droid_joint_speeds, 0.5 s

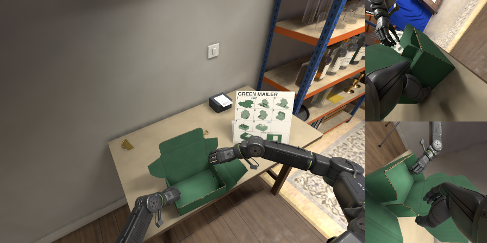R joints 46 52 -54 100 83 -39 -57, 567 -160 907, 52 10 -85, 15 97 21, 39, tips 13 13 104, 18 65 105, 4 65 105, -10 65 102, -24 67 91. L joints 56 37 -76 80 96 -41 -68, 554 84 798, 28 -9 -96, -1 99 -10, 3, tips 10 -33 102, 16 -48 104, 3 -51 104, -10 -52 102, -23 -54 92. Torso joints 713. Base. Camera 145 184 1672, 67 -30 -68, -47 -88 -8

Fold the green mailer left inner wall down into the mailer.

[-0.01, 0.02, 0.00, 0.03, -0.01, 0.01, 0.01, 0.51, 0.000, 0.000, 0.000, 0.000, 0.000, 0.000, 0.000, 0.000, 0.000, 0.000, 0.000, 0.000, 0.000, 0.000, 0.000, 0.08, 0.05, -0.01, 0.13, -0.03, -0.03, 0.14, 1.00, -0.001, 0.004, 0.004, 0.001, -0.002, 0.002, 0.000, 0.000, 0.000, 0.000, 0.000, 0.000, -0.001, 0.003, 0.000, 0.002, 0.000, 0.000, 0.000]
